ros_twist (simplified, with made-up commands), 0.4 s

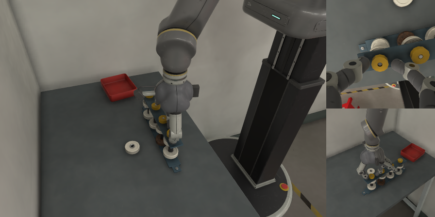R 506 169 123, 0 1 -100, -26 -97 -1, 36, tips 0 -31 176, 30 125 157, 0 29 178, -30 124 157. Base. Camera 725 641 629, -29 -72 -63, -94 35 2

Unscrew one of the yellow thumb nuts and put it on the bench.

twist: {linear: {x: -0.002, y: 0.001, z: -0.001}, angular: {x: -0.01, y: 0.00, z: -2.08}}
gripper: {position: 0.036}
thumb: {thumb_x: 0.000, thumb_y: 0.000, thumb_z: 0.000}
index: {index_x: 0.000, index_y: 0.000, index_z: 0.000}
middle: {middle_x: 0.000, middle_y: 0.000, middle_z: 0.000}
ring: {ring_x: 0.000, ring_y: 0.000, ring_z: 0.000}
cmd_vel: {linear: {x: 0.000, y: 0.000}, angular: {z: 0.000}}
